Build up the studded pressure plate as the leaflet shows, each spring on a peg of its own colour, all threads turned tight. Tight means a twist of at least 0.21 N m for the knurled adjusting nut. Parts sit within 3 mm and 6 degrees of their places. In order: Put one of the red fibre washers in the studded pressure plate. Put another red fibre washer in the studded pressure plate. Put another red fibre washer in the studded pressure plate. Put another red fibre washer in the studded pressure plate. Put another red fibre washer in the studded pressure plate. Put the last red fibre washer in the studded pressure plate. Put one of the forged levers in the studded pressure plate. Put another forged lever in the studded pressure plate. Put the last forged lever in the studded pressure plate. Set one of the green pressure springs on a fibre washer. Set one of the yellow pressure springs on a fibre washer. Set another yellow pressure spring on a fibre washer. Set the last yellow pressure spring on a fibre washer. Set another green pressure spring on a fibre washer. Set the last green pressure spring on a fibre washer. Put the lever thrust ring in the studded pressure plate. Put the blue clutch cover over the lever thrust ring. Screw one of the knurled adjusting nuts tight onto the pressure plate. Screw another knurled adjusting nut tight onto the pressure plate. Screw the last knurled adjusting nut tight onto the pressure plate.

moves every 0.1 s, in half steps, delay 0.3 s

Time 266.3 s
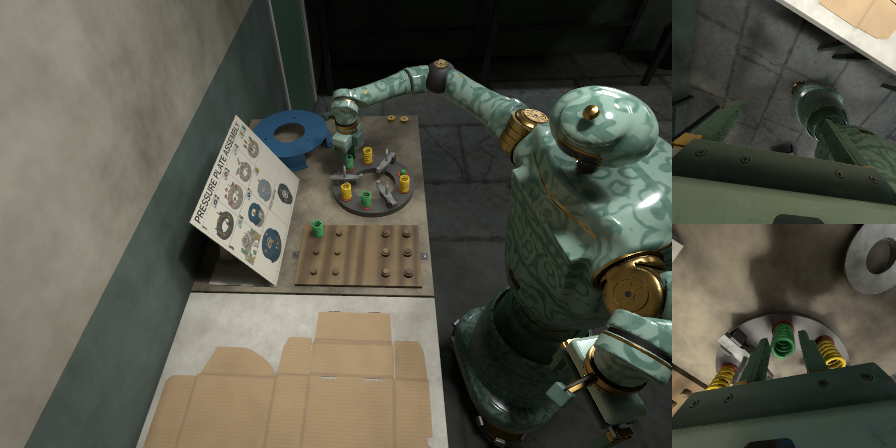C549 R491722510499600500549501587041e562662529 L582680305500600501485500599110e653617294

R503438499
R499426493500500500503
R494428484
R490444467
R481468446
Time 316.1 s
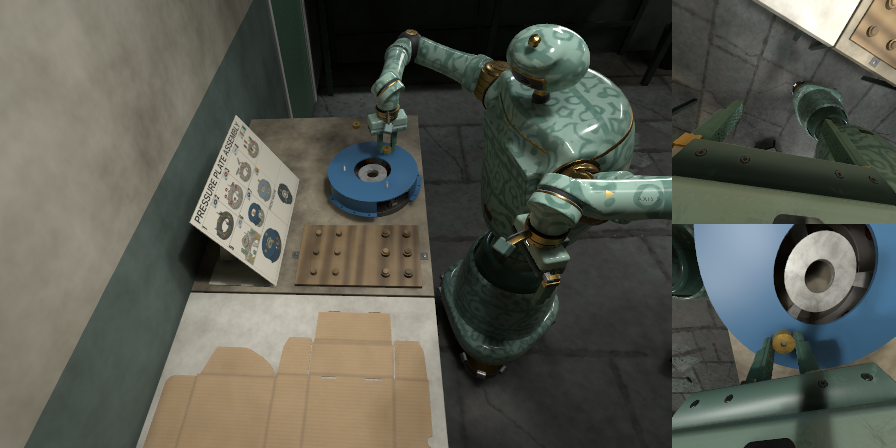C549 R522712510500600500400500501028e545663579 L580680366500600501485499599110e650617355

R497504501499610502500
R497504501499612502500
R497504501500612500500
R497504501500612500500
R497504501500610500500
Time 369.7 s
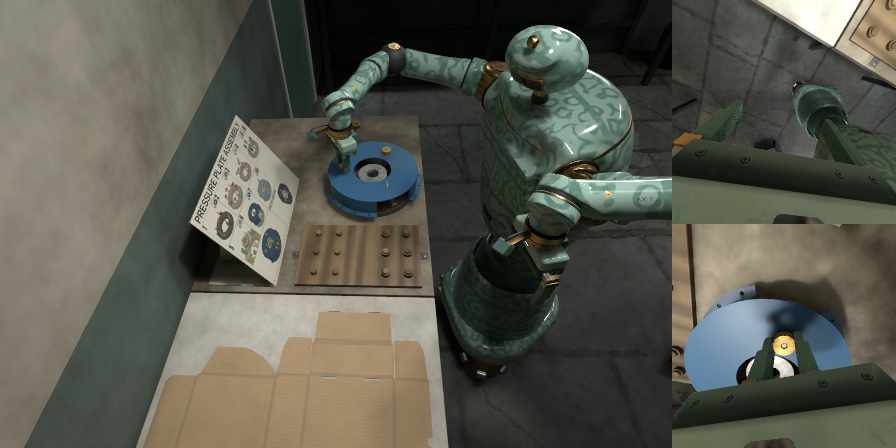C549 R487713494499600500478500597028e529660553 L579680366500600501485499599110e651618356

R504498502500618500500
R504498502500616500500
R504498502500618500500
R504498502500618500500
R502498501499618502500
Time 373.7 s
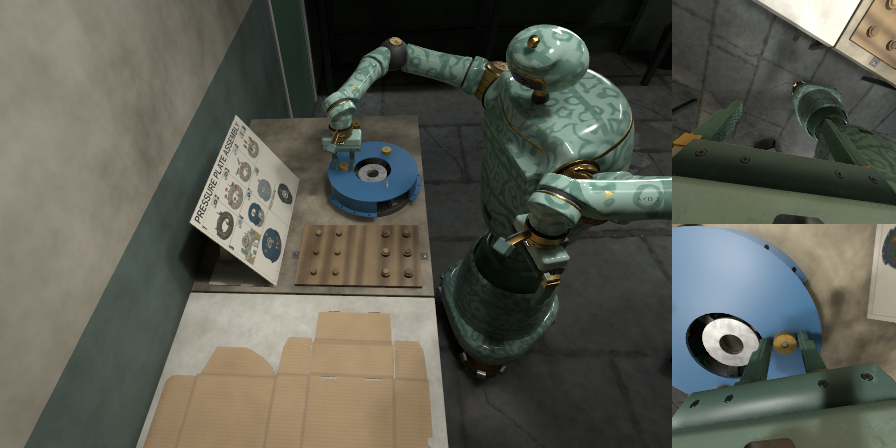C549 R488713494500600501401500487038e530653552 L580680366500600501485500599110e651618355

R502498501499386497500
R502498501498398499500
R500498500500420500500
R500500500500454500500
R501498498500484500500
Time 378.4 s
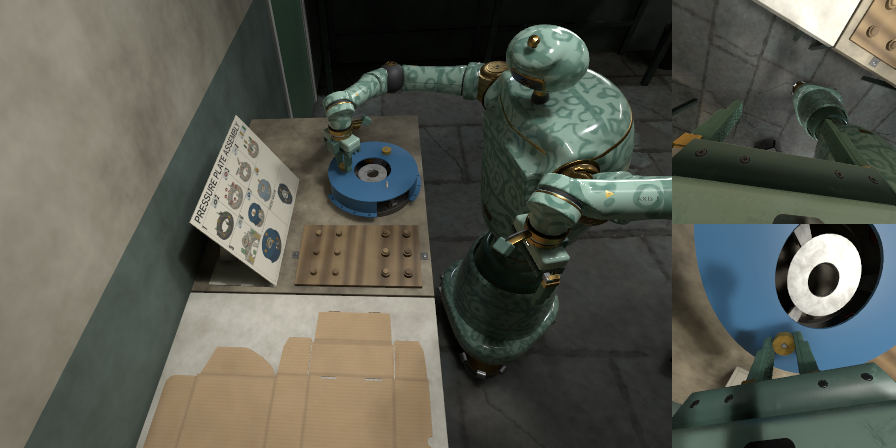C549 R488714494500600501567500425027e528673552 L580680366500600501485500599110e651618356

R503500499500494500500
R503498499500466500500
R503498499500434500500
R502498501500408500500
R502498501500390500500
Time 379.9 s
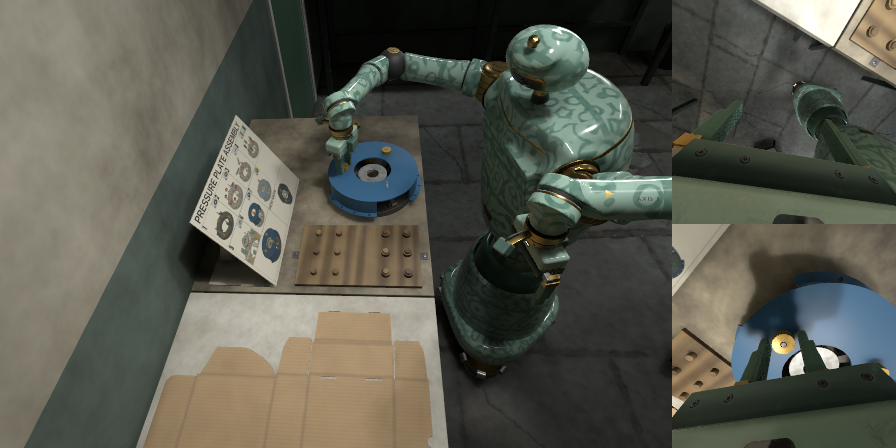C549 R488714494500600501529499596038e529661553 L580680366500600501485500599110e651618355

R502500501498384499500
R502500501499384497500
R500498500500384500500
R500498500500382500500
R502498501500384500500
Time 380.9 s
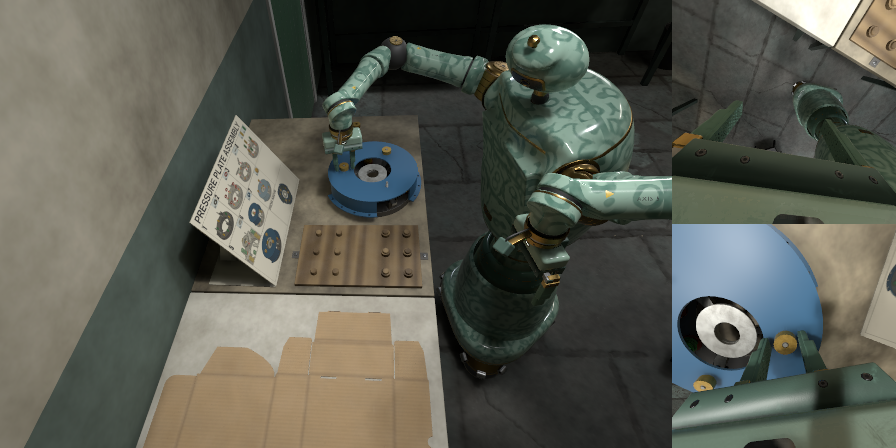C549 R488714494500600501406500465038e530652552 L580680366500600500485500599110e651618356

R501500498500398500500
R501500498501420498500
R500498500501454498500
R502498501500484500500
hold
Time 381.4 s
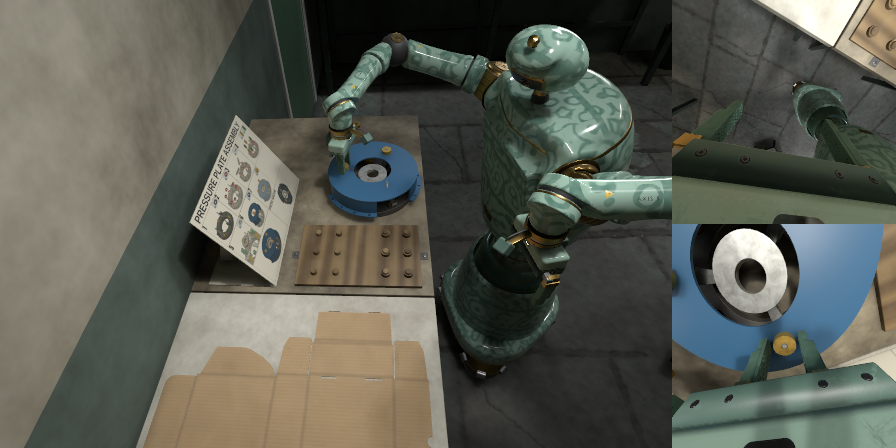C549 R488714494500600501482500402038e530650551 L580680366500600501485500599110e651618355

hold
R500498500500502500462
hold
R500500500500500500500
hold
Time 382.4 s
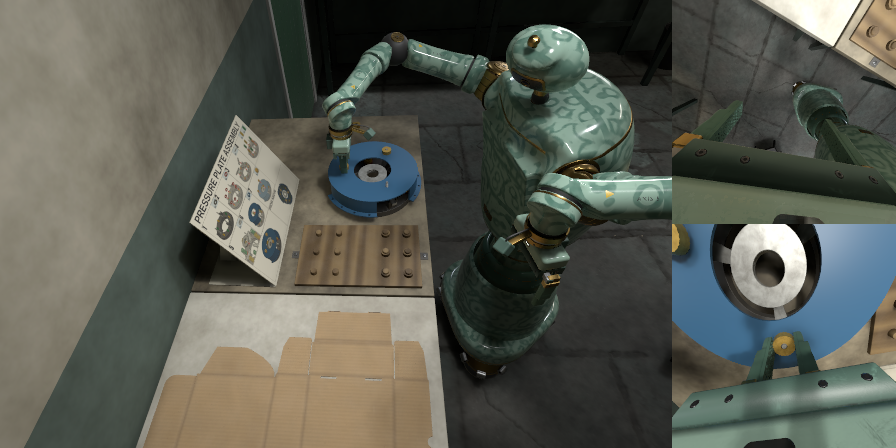C549 R488714494500600501486501401027e530650551 L580680366500600501485500599110e651618355

R501500503501612503500
R501500503500614500500
R501500503500616500500
R501500503500614500500
R503500503500614500500
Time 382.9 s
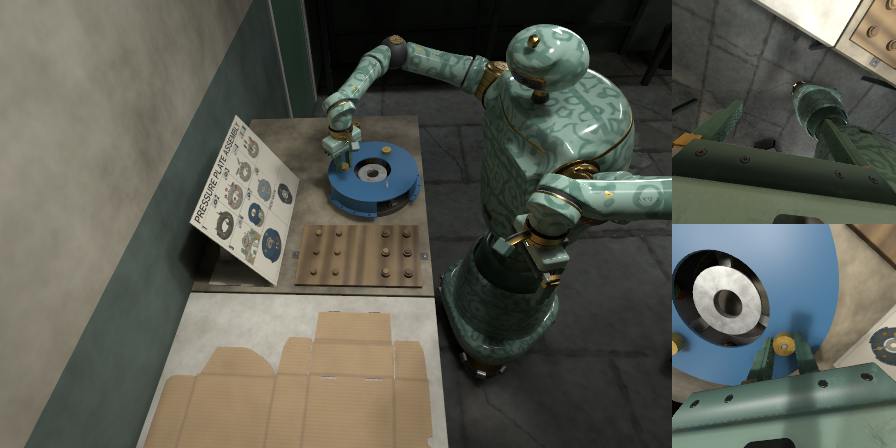C549 R487714493500600501411500455027e530653552 L580680366500600501485499599110e651617355

R503500503502614501500
R503498503502614501500
R505498504502614501500
R506498502501616503500
R506498502501616503500
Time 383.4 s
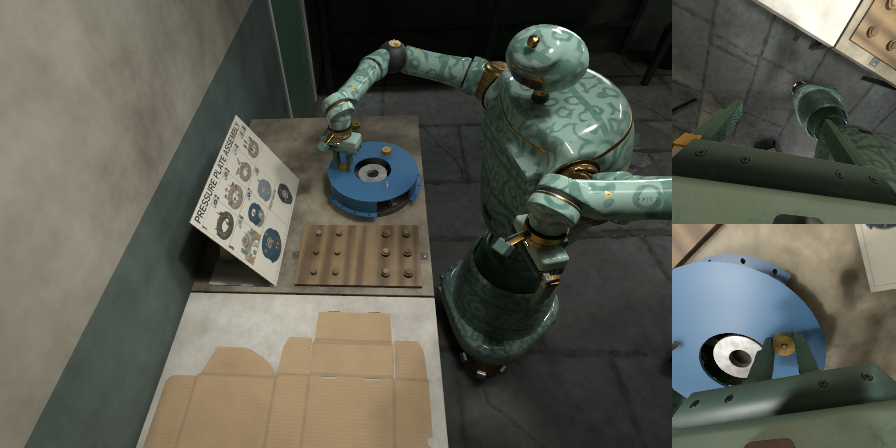C549 R487714493500600501419500558027e529657552 L579680366501600501485500599110e651617355

R506498502500614500500
R506498502500614500500
R506498501500614500500
R506498501500614500500
R506498501500614500500e499526502
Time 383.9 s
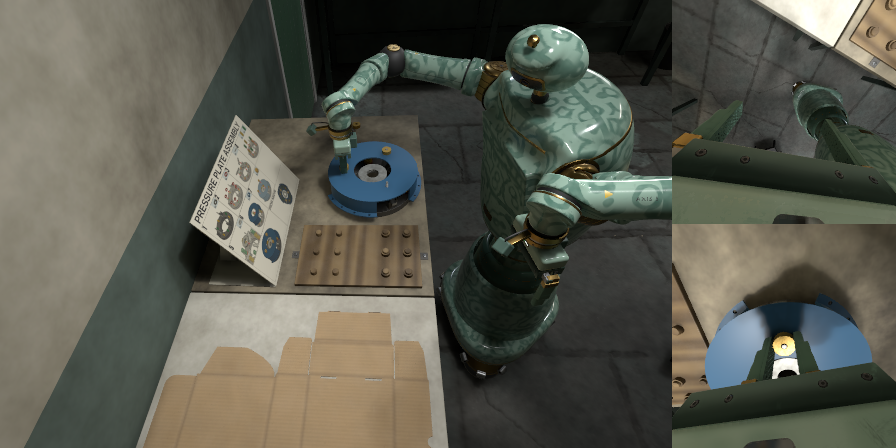C549 R487714494499600501515499599027e529661553 L579680366500600501485500599110e651617355

R504498500500614500500
R504498500500614500500
R504498500499614502500
R503498499499614502500
R503498499497612501500
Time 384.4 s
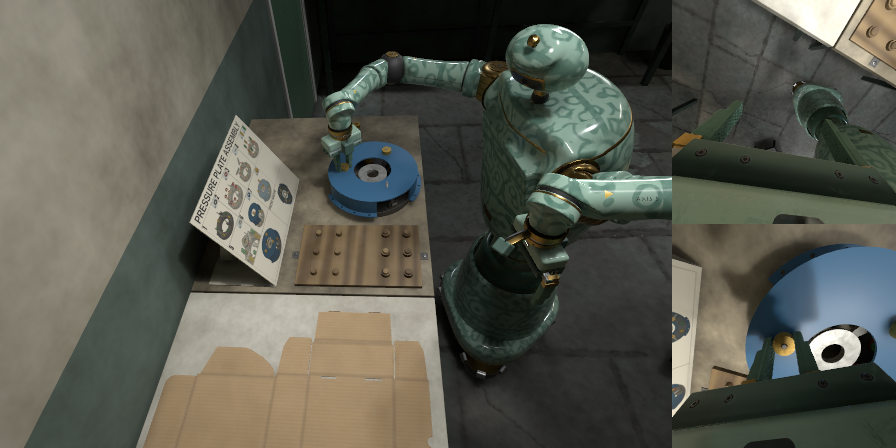C549 R487714494500600501594500533027e529666553 L580680366500600501485500599110e651617355

R503498499497596501500
R501498498500574500500
R501498498500542500500
R501498498500516500500
hold
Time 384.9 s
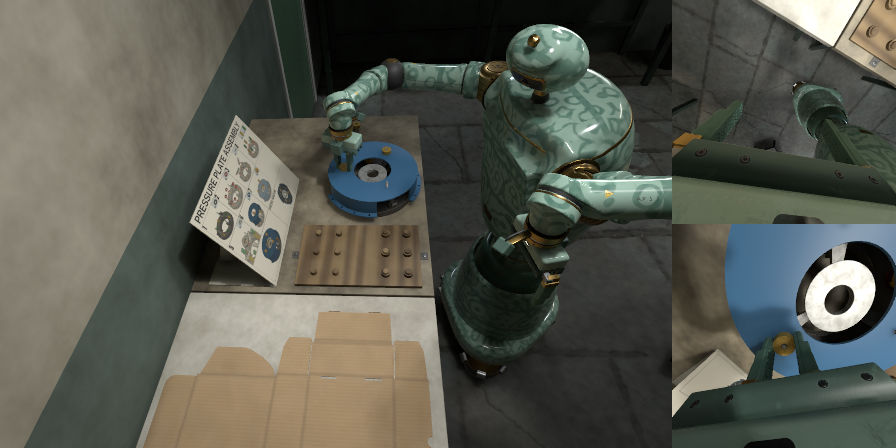C549 R488714494500600501583501445028e529671552 L580680366500600501485500599110e651617355

hold
R502498501499502502510
hold
R500498500500502500500
hold
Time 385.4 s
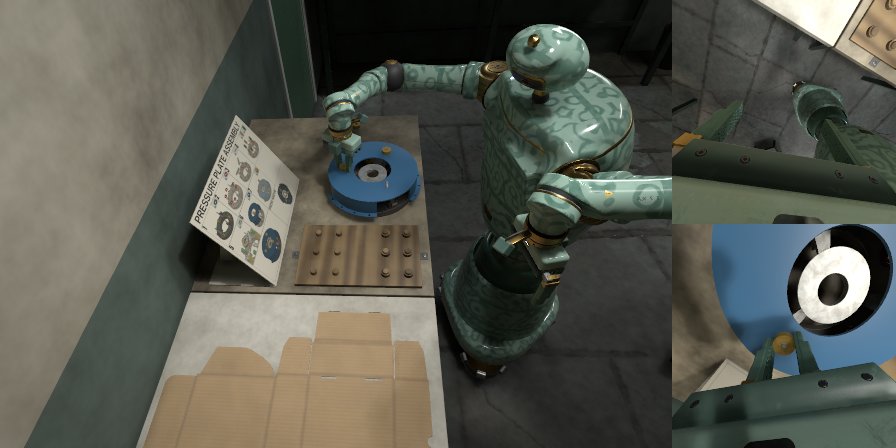C549 R488714494500600501580501440039e529672552 L580680366500600501485500599110e651617355

R500492500
R502480501
R503468508500498500508
R504464517500496500500
R506470533500482500500
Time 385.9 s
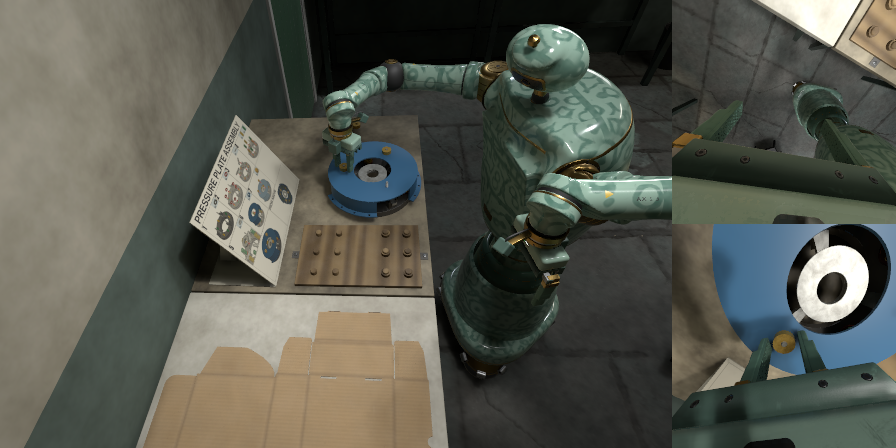C549 R488712494500600501579501439038e528670552 L580680366500600501485500599110e651617355

R508484553500460500500
R509500576500442500500
R513514592500432500500
R513520601500430500500
R514520606501428498500
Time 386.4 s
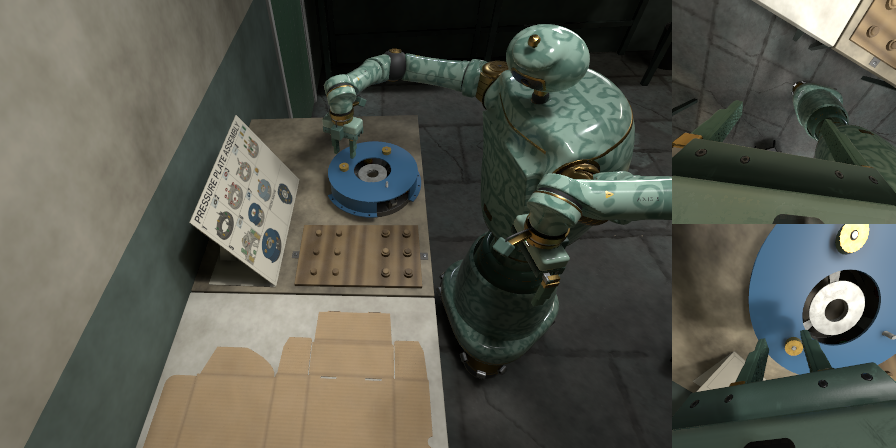C549 R489706506499600501593501463046e533666562 L580680366500600501485499599110e651617355

R514520606501426498500
R514520606500426500500
R516520607500428500500
R516520605503428499500
R514520604502426501500
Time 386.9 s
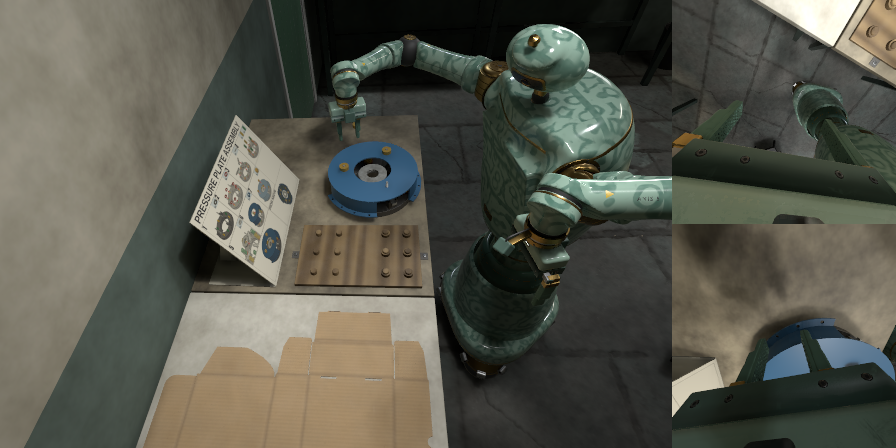C549 R493712535499600500595501532046e548666582 L580680366500600501485499599110e651617355

R512520605500426500500
R512520599500430500500
R513522588502432501500
R511526570502446501500
R507530549503468499500
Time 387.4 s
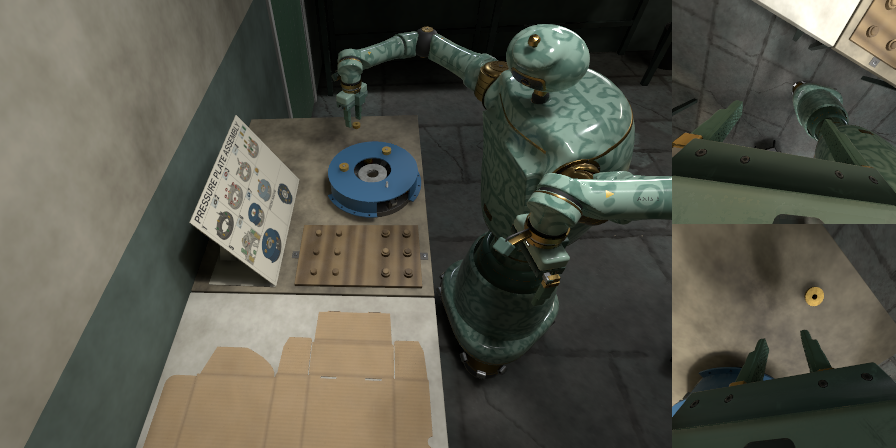C549 R497718563500600499553501585046e563666594 L580680366500600501485499599110e651617355

R503532528500486500500
R501532509500496500500
R501522503
hold
R500500500
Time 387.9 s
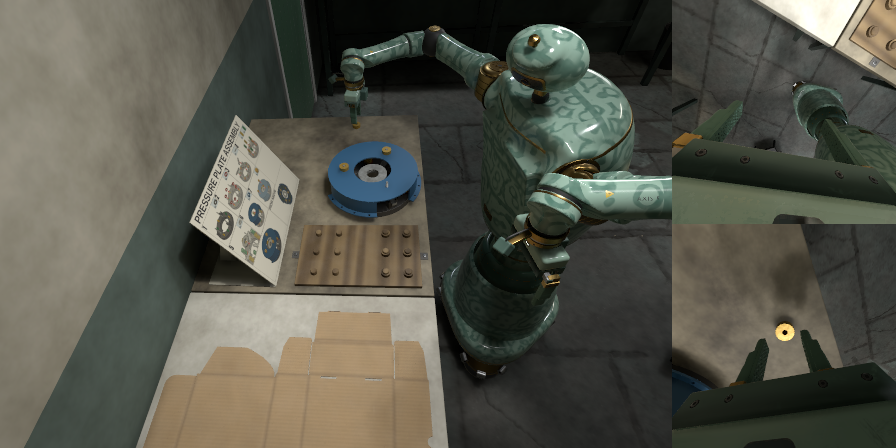C549 R498727575500600500527500596046e568668596 L580680366500600501485500599110e651617355

hold
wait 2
R501504498
R501512498
R503520499
R502524501
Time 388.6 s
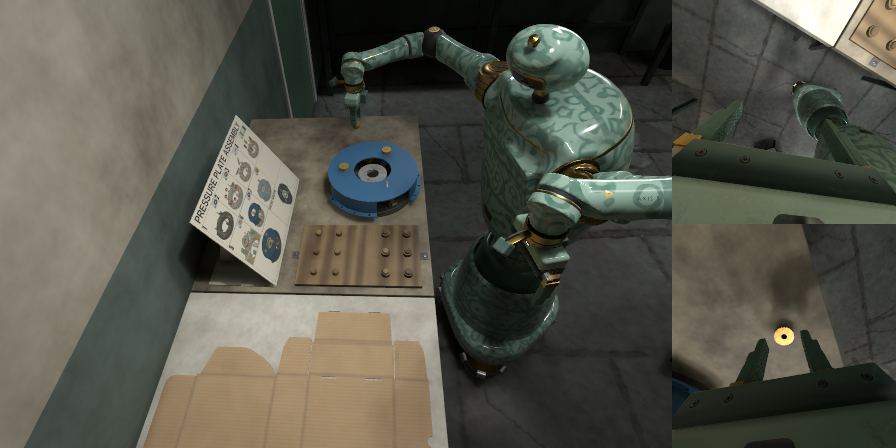C549 R498728575500600500528500596046e568669596 L580680366500600500485500599110e651617355

R500520500
R501514498500500500460
R501506498500500500460
R502500501500500500460
R502498501500500500490
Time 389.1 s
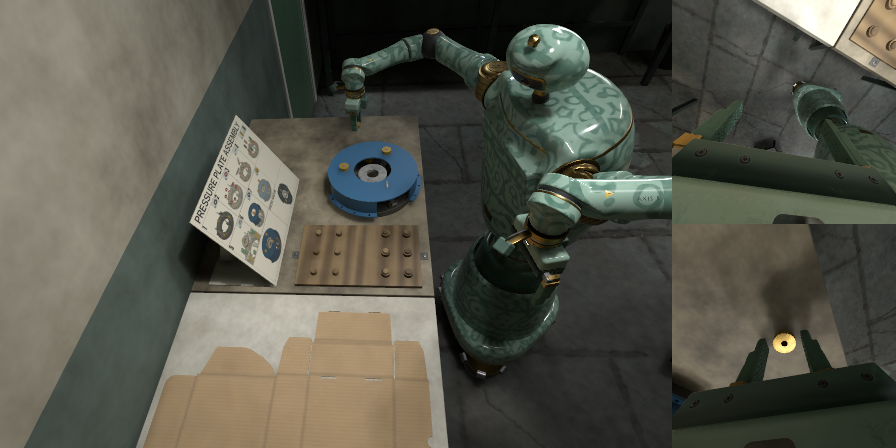C549 R498734575500600500528500596045e567670596 L580680366500600501485500599110e651617355

R500496500500500500490
R500486500500500500490
R502472496
R504452480
R508438466500498500500
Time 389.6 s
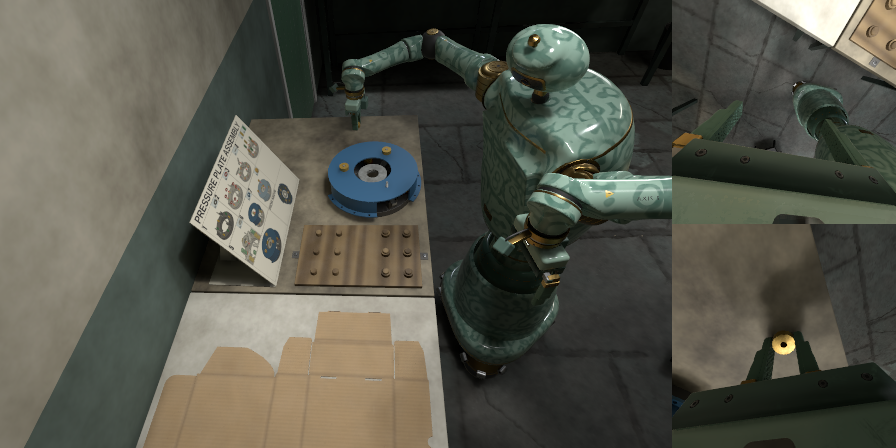C549 R499733575500600500528500596028e567670596 L580680366500600501485500599110e651617355

R509444458500492500500
R511460453500484500500
R513468445500460500500
R513470434500438500500
R516472422500428500500
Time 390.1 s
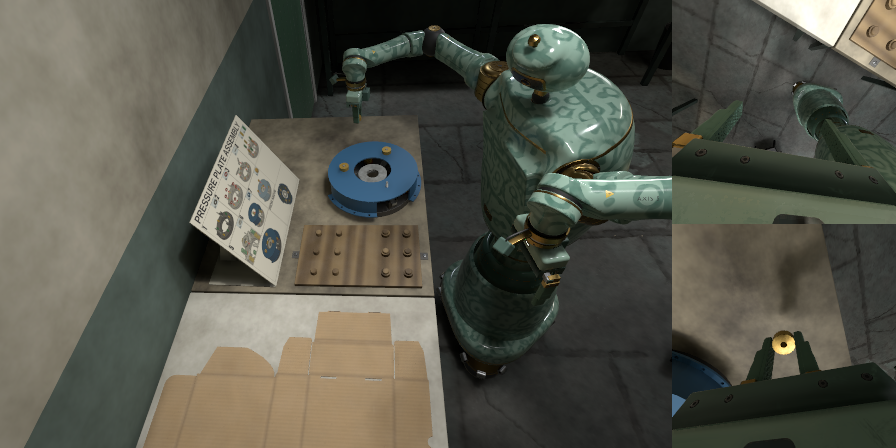C549 R500720566500600500521500598028e567667596 L580680366500600500485500599110e651617355

R518474412498424499500e467478480
R521478405499426497500e463478475
R523480399500428500500
R522482396500428500500
R520480396498430499500
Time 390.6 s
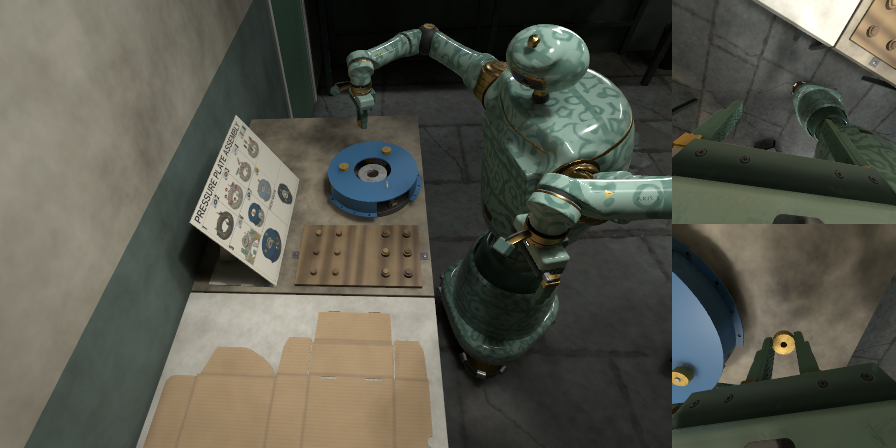C549 R505713543500600500456500590028e559663591 L580680366500600500485500599110e651617355

R521480394498430499500
R523482395498430499500
R522482396498430499500
R522482396498428499500
R519484399500426500500
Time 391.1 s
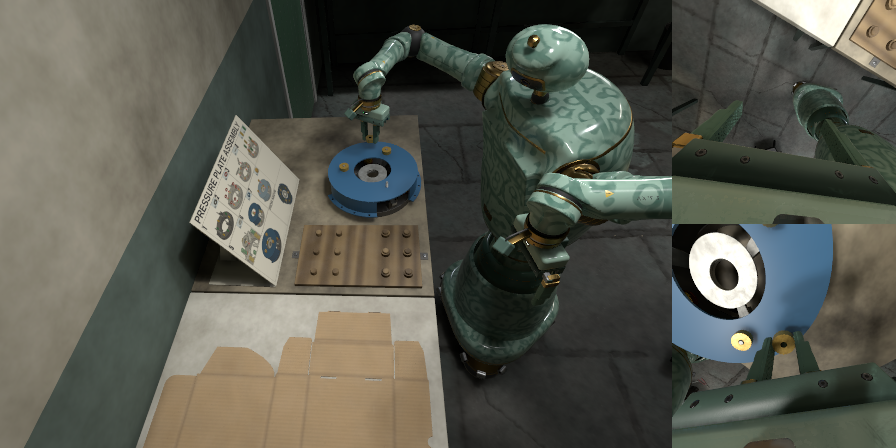C549 R511708514500600501409499542028e545658578 L580680366500600500485500599110e651617356

R518486406500426500500
R516488416498426499500
R516492426498430499500
R512496440498450499500
R510498450498470499500
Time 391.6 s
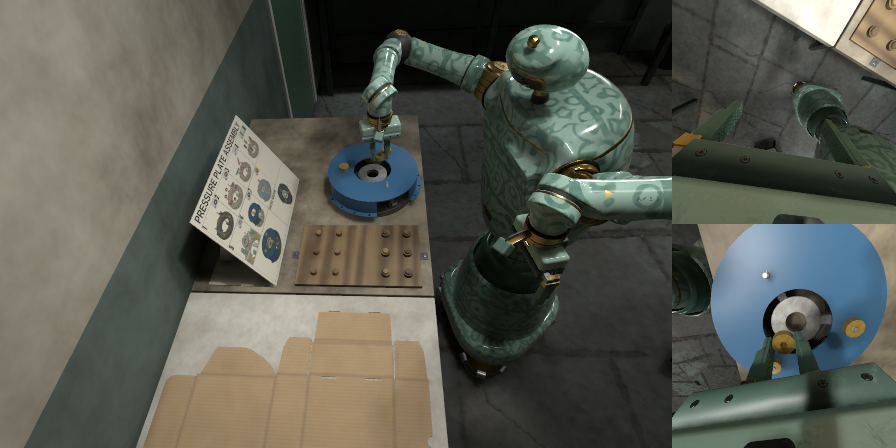C549 R516704488500600501404500472028e533652558 L580680366500600500485500599110e651617356

R509506454497486501500
R509514458
R506520475
R502520490
R500512500500500500500
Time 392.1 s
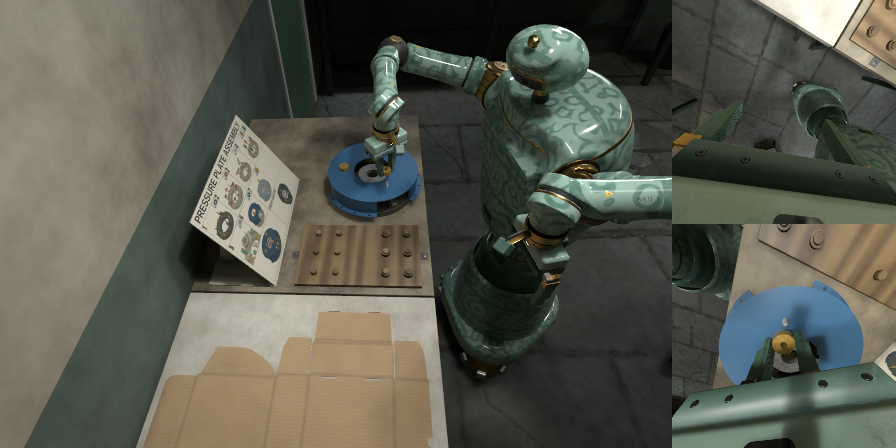C549 R519705473500600500415500447028e528651545 L580680366500600500485500599110e651617355

R501504503
R502500501
hold
hold
R502502501
R502504501
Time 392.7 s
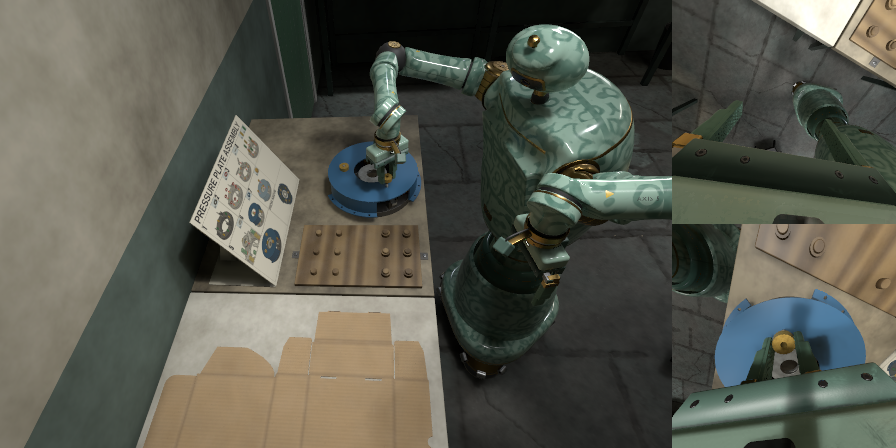C549 R519708472500600500415500448028e528653544 L580680366500600501485500599110e651618355

R499506502
R499508502
R500512500
R502514501
R502514501
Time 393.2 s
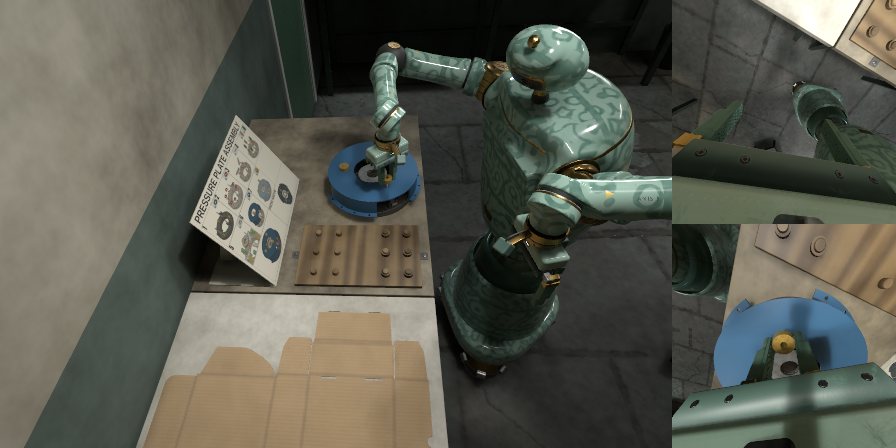C549 R519710472500600500415500448028e527654544 L580680366500600501485500599110e651618355

R500510500
R500506500
R502502501500504500500
R500502500500530500500
R500502500500560500500
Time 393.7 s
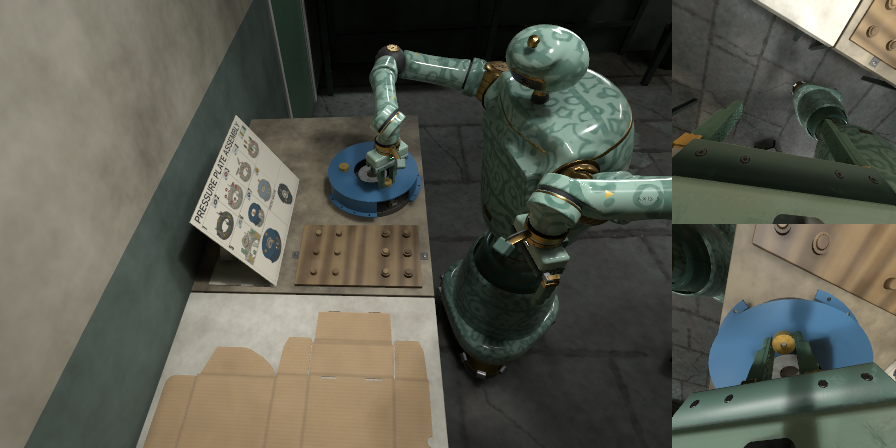C549 R519713472500600500415500447028e527656544 L580680366500600501485500599110e651617355

R500502500500588500500
R500502500500606500500
R500502500500614500500
R500502500500618500500
R500502500499618502500
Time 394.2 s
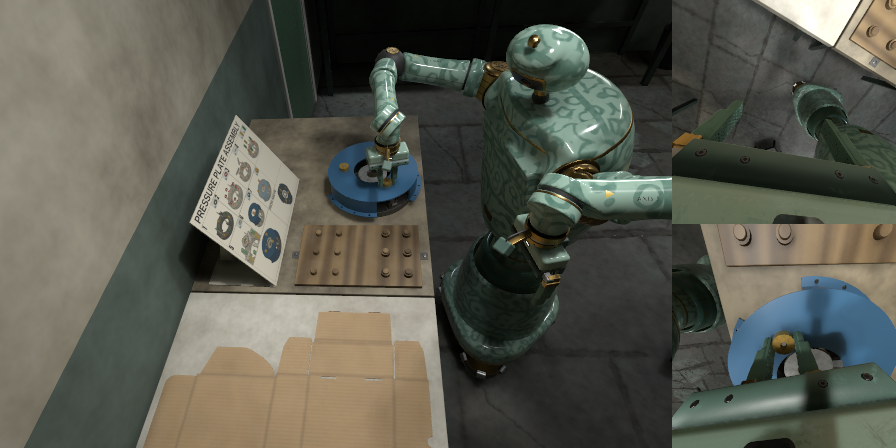C549 R519713472500600500400500507028e527659544 L580680366500600501485500599110e651618355

R500502500499618502500
R499502502500618500500e497534497
R497502501500616500500
R497502501500616500500
R497502501500618500500
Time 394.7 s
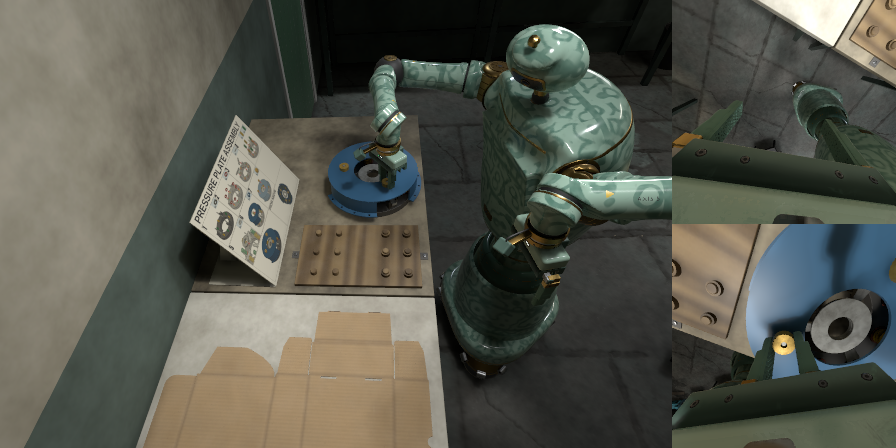C549 R519713472500600500462500592028e526666544 L580680366500600501485499599110e651618356

R497502501500618500500
R497502501499618502500
R497502501499618502500
R499502502500618500500e502518496
R499502502500618500500e502506501
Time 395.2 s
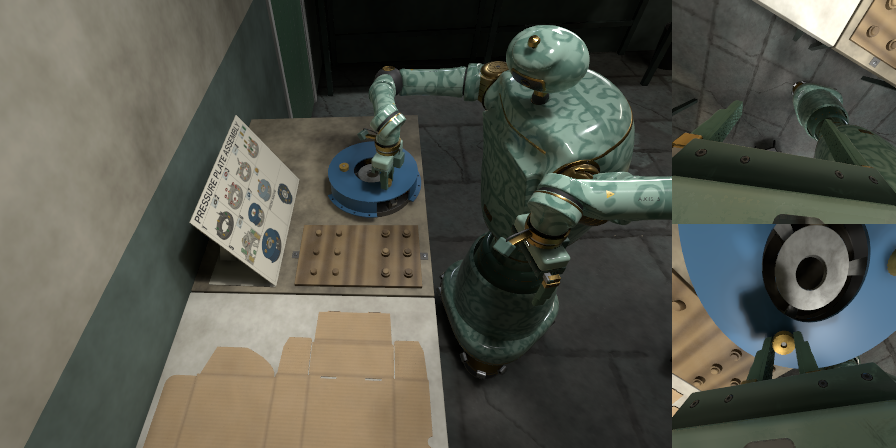C549 R519713472500600501565500576028e526673543 L580680366500600501485500599110e651618356

R499502502499614502500e501502503
R499502502499598502500
R499502502500576500500
R499502502500542500500
R499502502500514500500
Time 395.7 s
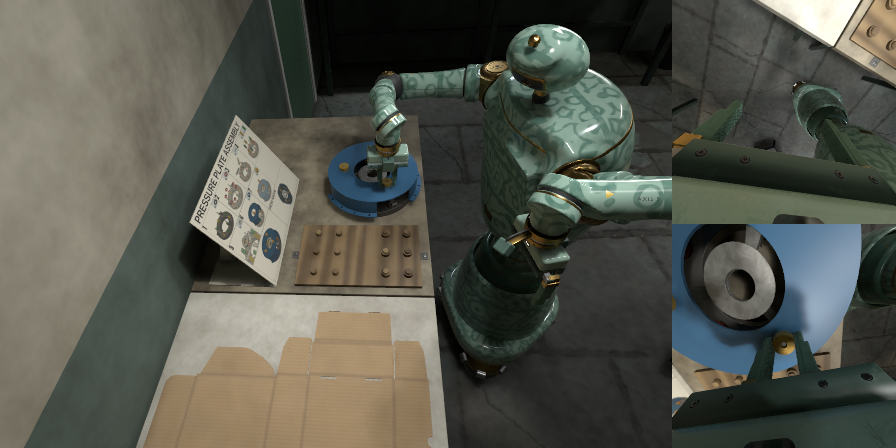C549 R519713472500600500598500482028e526676542 L580680366500600501485499599110e650617355

R499502502500504500500
hold
R499502502500500500511
hold
hold
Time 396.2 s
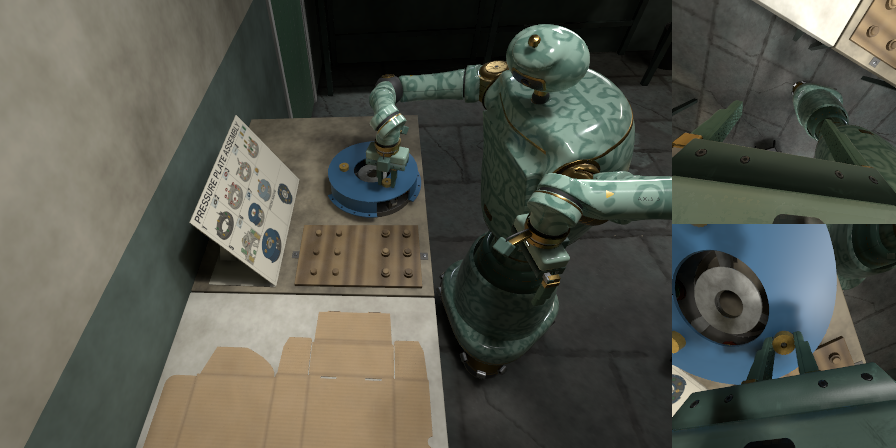C549 R519713472500600500593500464028e526678542 L580680366500600501485500599110e651617355

hold
R502498501500496500500
R502496501500468500500
R502496501500434500500
R502498501502408501500
